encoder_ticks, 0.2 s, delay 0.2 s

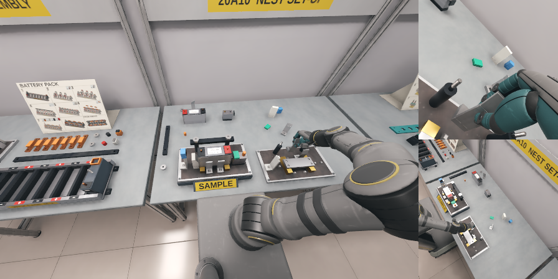R joints 110 24 60 115 14 28 -60, 359 -305 140, 0 0 -100, 99 -13 0, 0, tips 13 33 104, 18 45 104, 4 46 106. Torso joints 577. Base. Head -6 53. Camera 13 150 691, 60 -6 -80, -10 -100 0
3302,2326,2731,3351,2202,2367,1362,0,13,33,104,18,45,104,4,46,106,577,0,0,2048,1984,2648

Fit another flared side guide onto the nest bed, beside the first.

3342,2394,2736,3339,2172,2405,1258,0,15,47,99,18,38,102,4,43,105,577,0,0,2048,1984,2648
